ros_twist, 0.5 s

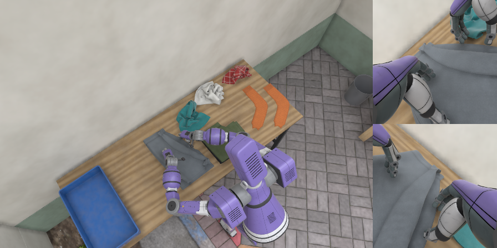R 640 80 34, -1 9 -100, 95 32 3, 50, tips 15 15 124, 21 79 125, 4 80 125, -12 80 122. L 594 236 36, -1 -1 -100, -98 19 1, 90, tips 15 5 124, 21 -99 125, 4 -99 126, -13 -100 122. Base. Camera -62 449 1983, 37 -21 -90, -58 -82 -5

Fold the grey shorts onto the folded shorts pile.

right_twist: {linear: {x: 0.001, y: 0.004, z: -0.017}, angular: {x: 0.00, y: 0.00, z: 0.00}}
right_gripper: {position: 0.050}
right_thumb: {thumb_x: 0.000, thumb_y: 0.000, thumb_z: 0.000}
right_index: {index_x: 0.000, index_y: 0.000, index_z: 0.000}
right_middle: {middle_x: 0.000, middle_y: 0.000, middle_z: 0.000}
right_ring: {ring_x: 0.000, ring_y: 0.000, ring_z: 0.000}
left_twist: {linear: {x: 0.001, y: 0.000, z: -0.012}, angular: {x: 0.00, y: 0.00, z: 0.00}}
left_gripper: {position: 0.089}
left_thumb: {thumb_x: 0.000, thumb_y: 0.000, thumb_z: 0.000}
left_index: {index_x: 0.000, index_y: 0.000, index_z: 0.000}
left_middle: {middle_x: 0.000, middle_y: 0.000, middle_z: 0.000}
left_ring: {ring_x: 0.000, ring_y: 0.000, ring_z: 0.000}
cmd_vel: {linear: {x: 0.000, y: 0.000}, angular: {z: 0.000}}
